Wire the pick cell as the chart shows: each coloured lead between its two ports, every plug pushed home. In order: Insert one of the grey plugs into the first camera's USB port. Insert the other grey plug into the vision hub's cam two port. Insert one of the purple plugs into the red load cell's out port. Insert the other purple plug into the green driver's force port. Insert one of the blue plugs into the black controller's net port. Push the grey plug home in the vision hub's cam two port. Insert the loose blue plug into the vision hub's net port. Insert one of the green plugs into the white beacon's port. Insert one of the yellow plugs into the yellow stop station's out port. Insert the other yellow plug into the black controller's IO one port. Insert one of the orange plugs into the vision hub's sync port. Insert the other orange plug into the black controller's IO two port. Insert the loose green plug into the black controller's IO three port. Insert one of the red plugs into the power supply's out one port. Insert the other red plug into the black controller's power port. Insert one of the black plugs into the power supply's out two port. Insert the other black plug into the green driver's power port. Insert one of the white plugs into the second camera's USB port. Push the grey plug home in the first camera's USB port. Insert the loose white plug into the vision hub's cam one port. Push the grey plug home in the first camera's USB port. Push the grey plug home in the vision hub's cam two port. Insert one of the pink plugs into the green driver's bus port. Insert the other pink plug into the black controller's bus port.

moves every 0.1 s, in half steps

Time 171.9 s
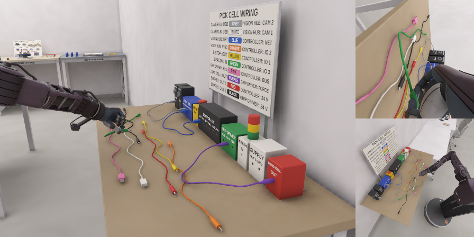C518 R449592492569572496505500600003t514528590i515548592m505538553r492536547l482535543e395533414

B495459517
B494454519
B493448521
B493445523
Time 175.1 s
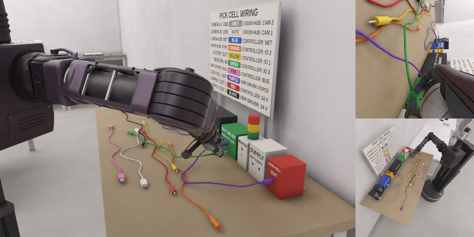C518 R527597450561577519471500596003t514527590i515548592m505538553r492536547l482535543e497532362

R530520489497498508500
R515510495500500504500
hold
R498500501
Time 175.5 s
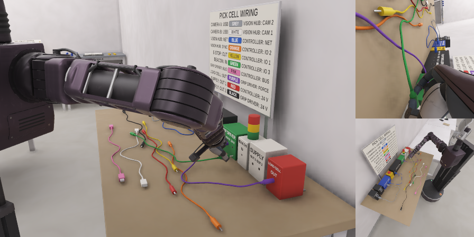C518 R530599449559579519470499595003t514527590i515548591m505538553r492536547l482535543e497531363

hold
hold
hold
hold
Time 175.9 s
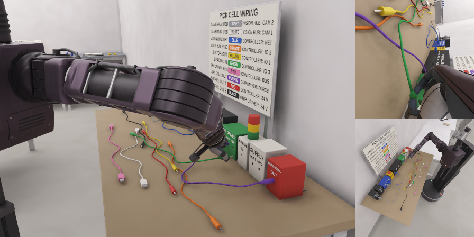C518 R530599449559579519470499595003t514527590i515548592m505538553r492536547l482535543e497531363

R499500503
hold
hold
hold
R506500504
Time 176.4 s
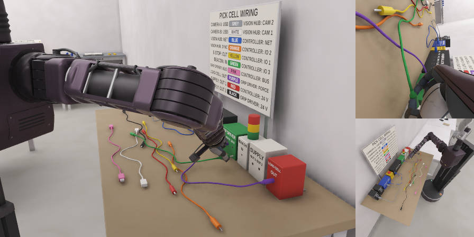C518 R530599449559579519470499595003t514527590i515548592m505538553r492536547l482535543e498531363

R513500505
R519500507499502498500
R519500507
R519500507499502498500
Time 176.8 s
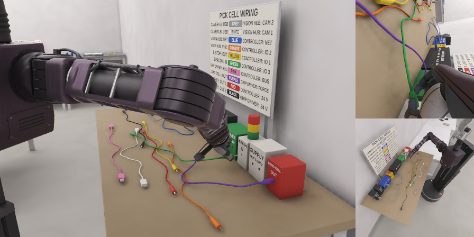C518 R534599450559578518471500596003t514527590i515548592m505538553r492536547l482535543e499531365

R516502506
R513502505500502500500
R509500505
R506498504
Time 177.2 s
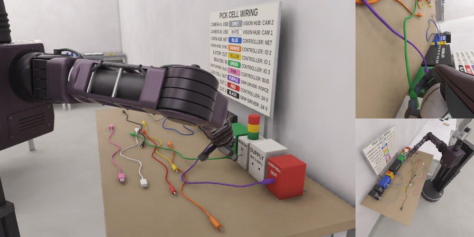C518 R537599451559579517472500596003t514527590i515548592m505538553r492536547l482535543e500531367

R506498504
R505500502
R503500503
R503500501
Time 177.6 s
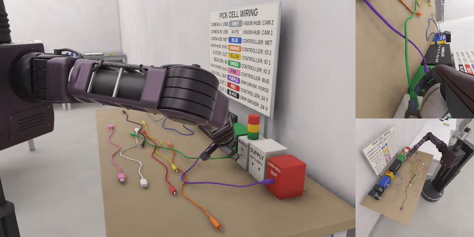C518 R538599451559578517472500596003t514527590i515548591m505538553r492536547l482535543e500531368

hold
hold
Ri501493496
Rt501506498
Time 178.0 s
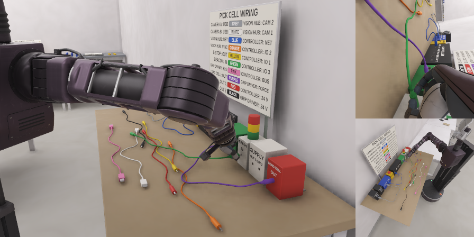C518 R538599451559578517472500596003t514527590i515548591m505538553r492536547l482535543e500531368

Rt501507498i502492495
Rt501509497i502491494
Rt501511495i502488493
R501500502t500508496i501491494
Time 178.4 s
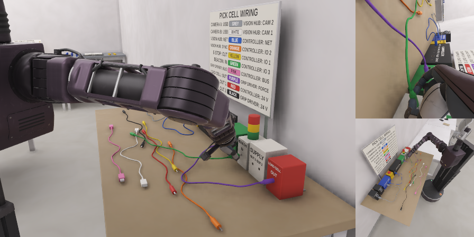C518 R538599451560578517472500596002t515528590i517548591m505538553r492536547l482535543e500531368

R503500503t500507497i501492495
R506500504499498498500t501506498i501493496
R508500503t501508497i502492495
R508500503500498500500t501509496i502491494
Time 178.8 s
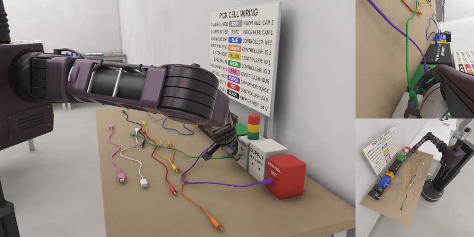C518 R539599451560578518471500596002t515528590i517548591m505538553r492536547l482535543e500531368

R508500503t500510496i501490494
R505502502t500511495i500489493
Rt500513494i498489493
Rt501513494
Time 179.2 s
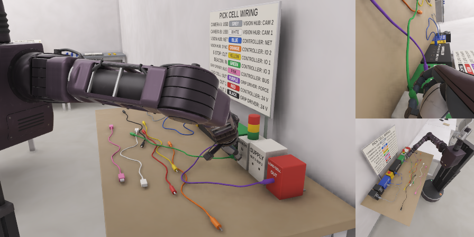C518 R540599451559578518471500596002t514528590i518548591m505538553r492536547l482535543e500531368

Ri500488492
Ri501487492
hold
hold
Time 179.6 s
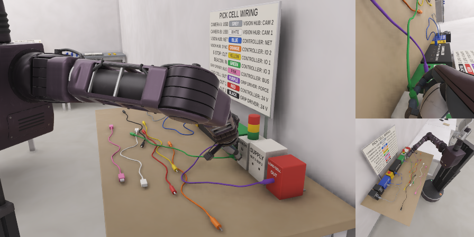C518 R540599452559578518471500596002t514528590i516548591m505538553r492536547l482535543e500531368

hold
R500500500t502515492i503485490
Rt502514492i503486491
Rt501505498i501495498
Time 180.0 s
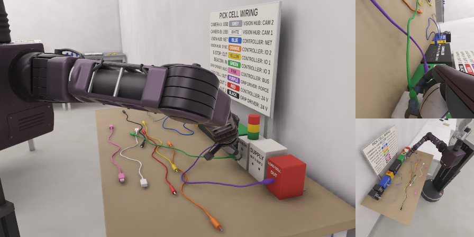C518 R540599452559578518471500596002t514528590i516548591m505538553r492536547l482535543e500531368

Rt500499500i500501500
Rt500496500i499503500
R498500501i499503500
hold
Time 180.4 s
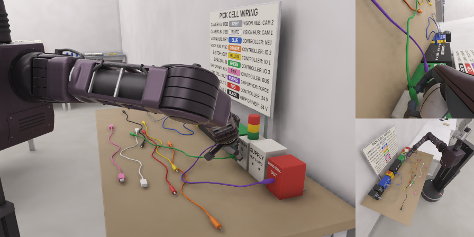C518 R540599451560578518471500596007t514525590i515551592m505538553r492536547l482535543e500531368

R494500501t500499500i500501500
R488500499497502508500
R481500497495502518500
R477500497493502523500t500501500
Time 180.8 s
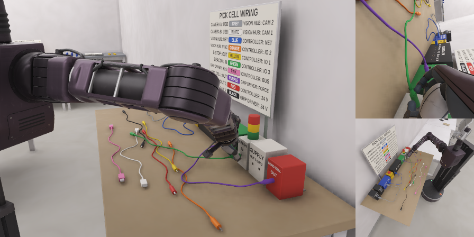C518 R538599451554583516472500596008t514524590i515552592m505538553r492536547l482535543e500531368

R477500497493502523500
R484500498496500515500
Ri500501500m500499503r500499502l500499502
Rm500500505r500499503l500499503
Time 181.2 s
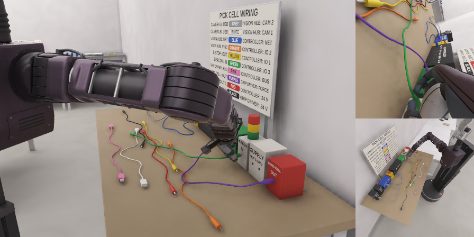C518 R536600450547587514472500596007t514525590i515552592m505537554r492535548l482534544e500530368

Rt500505500i500495500m500499509r500498508l501498507
R496498502i500495500
hold
Rt500503500l500500501
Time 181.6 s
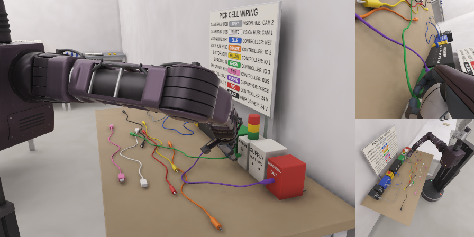C518 R535599450547587514472500596000t514530590i515548592m505536562r492534555l482533550e500530368

Rt500498500
Rt501502498i501495497m500500499r500500499l500500499
R498500501t501507495i502490494m500500497r500500498l500500498
R501500502t502512493i503488492r500500497l501500498
R503500503t501508496i502491495m500500497l501500498
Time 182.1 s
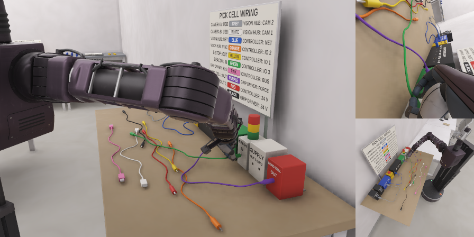C518 R535600450547587514472500596000t515530589i516546591m506537560r492534553l482533548e500530368

R508500503t501509496m500500497r500500498l501500498
R511500504i502491496r500500498
R513500505m500500497r500500498l500500498
R515500504t500508496r500500498l500500498
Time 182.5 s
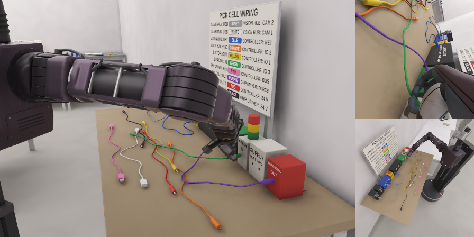C518 R536600450547587514472500596000t516530590i517546591m506537557r492534551l483533546e501530369

R515500504i500492496m500500498r500500498
R518500505t499506497i500493497m500500498r500500498l500501498
R520502506i500494497r500501498
R522502505500502500500t499506498m500501498
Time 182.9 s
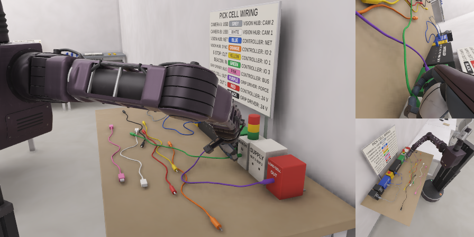C518 R537600451546588514471500596000t517530590i517546591m506537554r492534548l482534544e501531370

Rt499506498l500501499
R515500504t499507497i500492497r500501499
Rt500508497
Rt500509496i502491496
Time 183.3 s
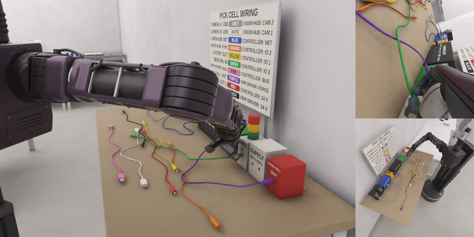C518 R538600451546588513472500596000t516530590i516546590m506538553r492535547l482535543e501531370

Rr499501499l500501500
R510500502t500508496
R501498502i502491497
R496496502t500507497i501493497m500500501r500500501
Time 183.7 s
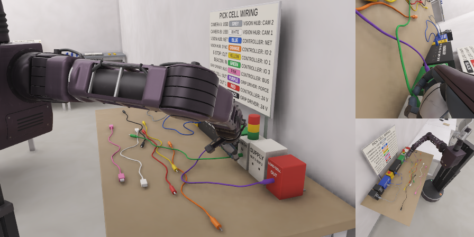C518 R538599451546588514472500596000t516530590i517546591m506538553r491536547l482535543e501531370

Rt499502499i500499499m500499504r501498502l501499503
Rt498496501i497506500m500499507r500499505l501498505
Rt499494501i499509500m500501506r500499507l501498506
Rt499493502i499509501m500500505l500499502
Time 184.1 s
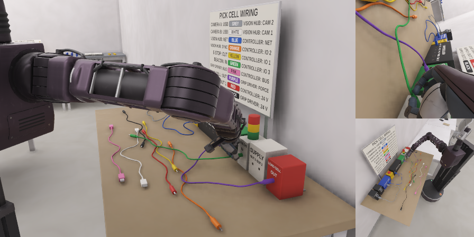C518 R538599451546588513472500596003t515528590i516550591m506537559r492534552l482533547e501530369

Rt499495501i498505501m500500504r500500504l500500501
Rt500499500i499501500l500500501
hold
R491492500
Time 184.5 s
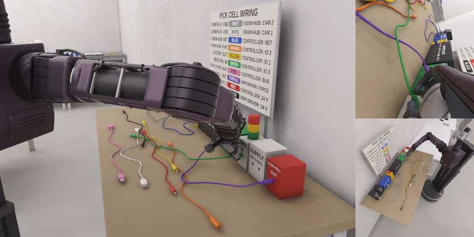C518 R538599451546588513472500596009t515524591i515555591m506537563r492534555l482533549e501530369

R485478496l500500501
R475460494
R467444491
R465442491
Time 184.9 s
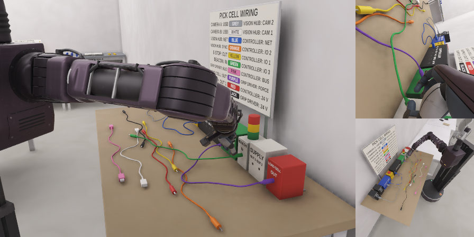C518 R534593450546588513472500596008t515525591i515555591m506537563r492534556l482533550e499529365

R472452491
R480468496
hold
hold
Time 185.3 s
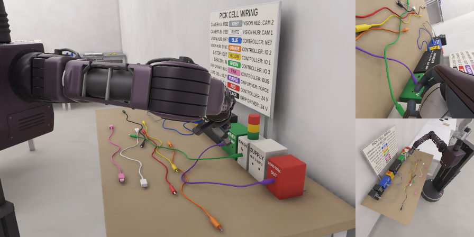C518 R530586448546588513472500596008t515525591i515555591m506537563r492534556l482533550e496528361

hold
hold
hold
R493496510497512508500t500498500i500502500
R487494519497524517500
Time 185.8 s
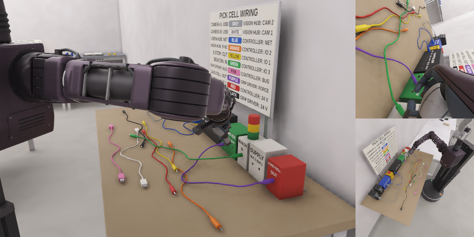C518 R530586449545588512474500597009t515524591i515555591m506537563r492534556l482533550e497528362

R480492529495538528500
R478494534496546535500
R477496537498550538500
R474498536502552539500
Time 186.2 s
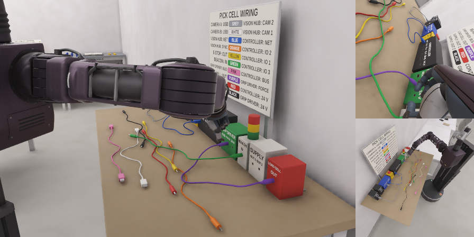C518 R526585454527596500502500600011t515523591i515557591m506537563r492534556l482533550e500529368

R475502533506552539500
R475506533508552538500
R475512533510552537500
R475516533515552537500
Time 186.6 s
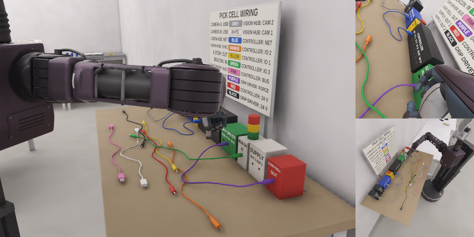C518 R521586460502600499536500593011t515523591i515557591m506537563r492534556l482533550e503530374

R475520531520552535500
R476524529521552532500
R473528528525552531500
R473530528526550528500
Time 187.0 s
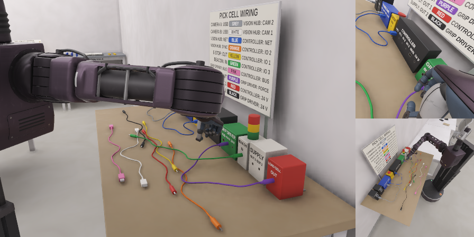C518 R516591466482597515565500576011t515523591i515557591m506537563r492534556l482533550e504531377

R475526522524542524500
R481520517519532518500
R490510511511520510500
hold
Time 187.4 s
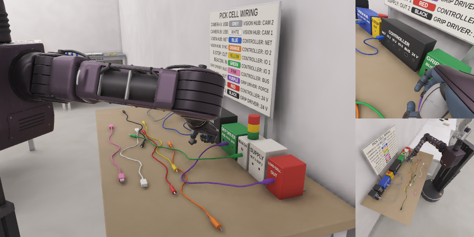C518 R512595470476592532580500560011t515523591i515557591m506537563r492534556l482533550e505533378

hold
hold
R497500499
B501503499
B504509496
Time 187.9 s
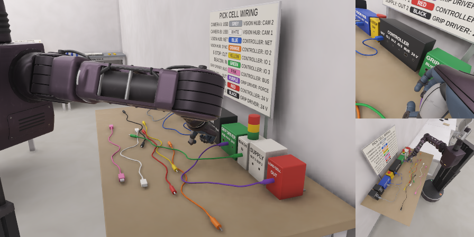C518 R512595471476591533581500559011t515523591i515557591m506537563r492534556l482533550e504533378

B508517493
B511524491
B514531489
B517538486
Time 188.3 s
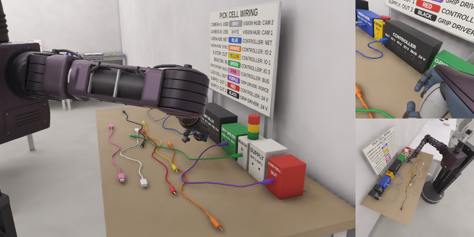C518 R506595477477591533583500556011t515523591i515557591m506537563r492534556l482533550e498533384

B520543483
B523548481
B525553480
B527558478
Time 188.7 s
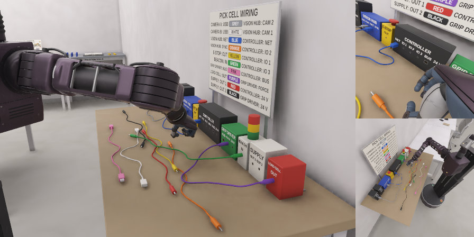C518 R497595488479591535585500552011t515523591i515557591m506537563r492534556l482533550e484533395

B529562476
B531565475
B531567475
B532568474
